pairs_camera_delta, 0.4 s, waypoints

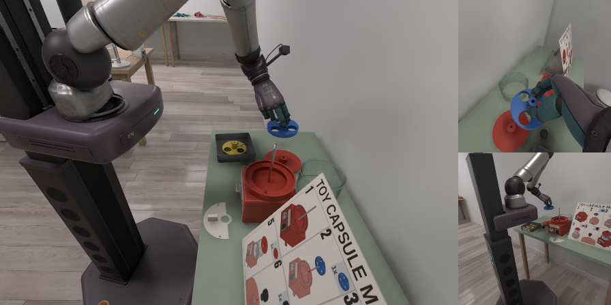R 174 -106 711, 43 67 61, 14 61 -78, 14, tips 15 31 125, 23 59 125, 7 60 126, -10 43 56, -22 42 51. Base. Camera 1293, 3 -79 -61

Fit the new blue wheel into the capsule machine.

position x=-47 y=+23 z=-159 rotation rx=-0.3 ry=+6.2 rz=+5.0 grip=-14 thumb thumb_x=+1 thumb_y=+18 thumb_z=-6 index index_x=-1 index_y=-8 index_z=-2 middle middle_x=-1 middle_y=-10 middle_z=-4 ring ring_x=+0 ring_y=+0 ring_z=+0 little little_x=+0 little_y=+0 little_z=+0
